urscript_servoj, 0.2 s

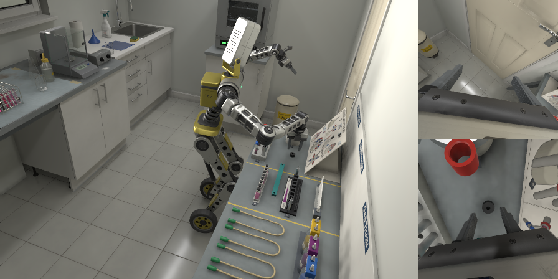R joints 67 35 -72 91 -108 94 -36, 478 -157 839, 0 0 -100, 100 -3 0, 52. L joints -12 84 41 118 -113 85 42, 432 475 1094, 66 26 -71, 37 -93 0, 110. Torso joints 370. Base. Camera 210 -1793 1886, -12 83 -55, 98 19 6
servoj([1.1740, 0.6037, -1.2579, 1.5873, -1.8909, 1.6483, -0.6219]) # right
rq_move(134) # right
servoj([-0.2160, 1.4733, 0.7149, 2.0569, -1.9804, 1.4904, 0.7395]) # left
rq_move(0) # left
set_torso([0.370])
set_base([0.000, 0.000, 0.0000])

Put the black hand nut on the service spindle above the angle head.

servoj([1.1662, 0.6027, -1.2622, 1.5824, -1.8976, 1.6382, -0.6247]) # right
rq_move(143) # right
set_base([0.000, 0.000, 0.0002])
